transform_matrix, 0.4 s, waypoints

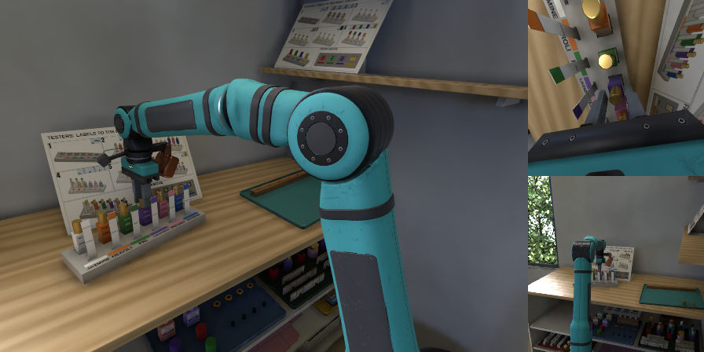R 678 402 103, -3 4 -100, 84 54 0, 32. Camera -93 339 488, 86 -34 -38, -35 -94 5
matrix: -0.537 0.843 -0.030 0.678 0.842 0.538 0.039 0.402 0.049 -0.005 -0.999 0.103; gripper: 0.032

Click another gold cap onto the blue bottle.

matrix: -0.538 0.843 -0.018 0.677 0.843 0.538 0.015 0.401 0.022 -0.007 -1.000 0.111
